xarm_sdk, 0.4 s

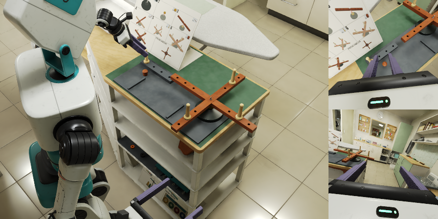R 286 -431 231, 95 31 -7, 31 -94 12, 128. L 464 358 158, 61 -9 -79, -15 -99 0, 39. Base. Camera 42 -877 1143, 27 63 -73, 92 -39 0
right.set_servo_cartesian([286.1, -431.0, 231.3, 119.2, -81.8, 78.9])
right.set_gripper_position(850)
left.set_servo_cartesian([464.0, 357.6, 157.9, -180.0, -38.3, -8.7])
left.set_gripper_position(256)
base.move(0.0, 0.0, 0.0)

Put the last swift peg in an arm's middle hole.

left.set_servo_cartesian([470.6, 428.4, 117.7, -180.1, -37.9, -1.2])
base.move(-0.2, 0.0, 0.0)
